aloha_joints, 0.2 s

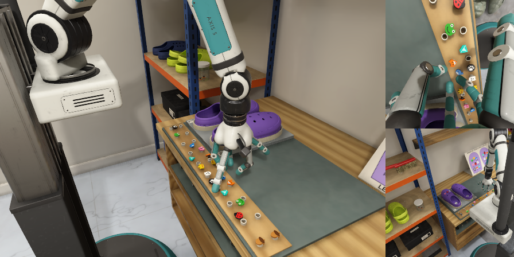R joints 36 40 119 1 21 -145, 415 -258 71, 0 1 -100, -32 95 1, 27, tips 0 -22 147, 113 -37 129, 13 17 146, -13 18 146, -112 -37 129. Torso joints 824. Base. Camera 84 -767 541, 34 80 -49, 91 -41 -5
[0.631, 0.698, 2.074, 0.012, 0.374, -2.536, 0.17, 0.000, -0.022, 0.147, 0.113, -0.037, 0.129, 0.013, 0.017, 0.146, -0.013, 0.018, 0.146, -0.112, -0.037, 0.129, 0.824, 0.000, 0.000, 0.000]

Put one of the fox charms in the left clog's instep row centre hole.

[0.646, 0.741, 2.062, -0.012, 0.341, -2.546, 0.17, 0.000, -0.022, 0.146, 0.112, -0.037, 0.130, 0.013, 0.017, 0.146, -0.013, 0.017, 0.146, -0.112, -0.036, 0.130, 0.824, 0.000, 0.000, 0.000]
